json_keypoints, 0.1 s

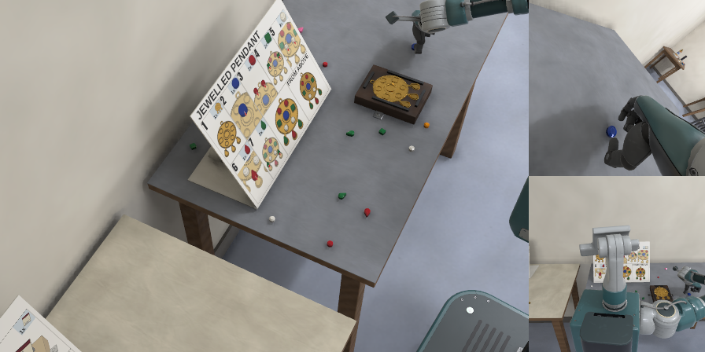R 565 -447 20, -1 0 -100, 51 -86 0, 21, tips 17 22 106, 17 72 108, 6 44 74, -10 40 66, -21 39 60. Base. Camera 42 974 1471, 35 -46 -81, -83 -56 -3
{"arm": {"points": [566.3, -446.9, 140.3, 554.6, -429.6, 20.4, 575.5, -464.4, 20.2], "thumb": [17.1, 22.2, 106.3], "index": [16.6, 72.0, 107.8], "middle": [6.1, 43.6, 74.4], "ring": [-10.1, 40.0, 66.1], "little": [-21.4, 39.0, 59.5]}, "base": [0.0, 0.0, 0.000]}

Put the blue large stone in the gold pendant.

{"arm": {"points": [565.9, -447.5, 135.4, 554.2, -430.2, 15.5, 575.2, -465.3, 15.3], "thumb": [17.1, 22.1, 106.3], "index": [16.1, 72.1, 107.8], "middle": [6.9, 43.6, 74.2], "ring": [-10.1, 40.1, 65.5], "little": [-20.8, 39.5, 59.4]}}
